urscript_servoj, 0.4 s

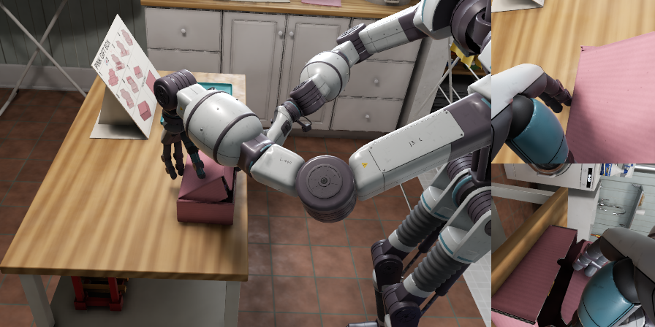R joints 40 51 -60 126 5 -34 -24, 601 -70 956, 89 -2 -46, 3 100 0, 114, tips 21 -9 153, 30 124 155, 5 126 154. L joints 72 16 -59 72 56 -94 -7, 743 25 949, -32 41 -85, -53 67 52, 113, tips 21 9 153, 30 -125 154, 6 -125 154. Torso joints 549. Base. Camera 647 1052 1772, -4 -79 -61, -100 1 6
servoj([0.6970, 0.8952, -1.0463, 2.1965, 0.0813, -0.5903, -0.4143]) # right
rq_move(12) # right
set_thumb([0.021, -0.009, 0.153]) # right
set_index([0.030, 0.124, 0.155]) # right
set_middle([0.005, 0.126, 0.154]) # right
servoj([1.2539, 0.2775, -1.0320, 1.2501, 0.9806, -1.6377, -0.1182]) # left
rq_move(13) # left
set_thumb([0.021, 0.009, 0.153]) # left
set_index([0.030, -0.125, 0.154]) # left
set_middle([0.006, -0.125, 0.154]) # left
set_torso([0.549])
set_base([0.000, 0.000, 0.0000])

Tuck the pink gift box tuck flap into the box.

servoj([0.8898, 0.9115, -1.1517, 2.1657, 0.4773, -0.6910, -0.4581]) # right
rq_move(11) # right
set_index([0.030, 0.125, 0.155]) # right
set_middle([0.006, 0.124, 0.155]) # right
servoj([1.2150, 0.3157, -1.0021, 1.3188, 0.9758, -1.5867, -0.0833]) # left
rq_move(17) # left
set_index([0.030, -0.121, 0.155]) # left
set_middle([0.006, -0.126, 0.154]) # left
set_base([0.000, 0.000, 0.0002])
